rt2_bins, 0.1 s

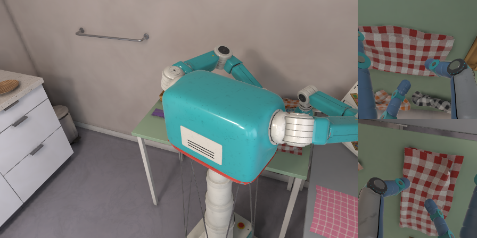R 475 -177 151, 23 6 -97, -91 36 -19, 32, tips 0 -23 123, 96 0 108, 0 23 123, -96 0 109. L 336 -20 154, 22 4 -97, -91 37 -19, 32, tips 0 23 123, 90 0 114, 0 -23 123, -93 0 112. Base. Camera -696 -468 1095, 55 55 -62, 65 -75 -9

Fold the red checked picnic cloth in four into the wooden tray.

0 131 135 130 128 131 120 189 128 128 128 128 128 128 128 128 128 128 128 128 130 124 131 129 133 121 191 128 128 128 128 128 128 128 128 128 128 128 128 128 128 128
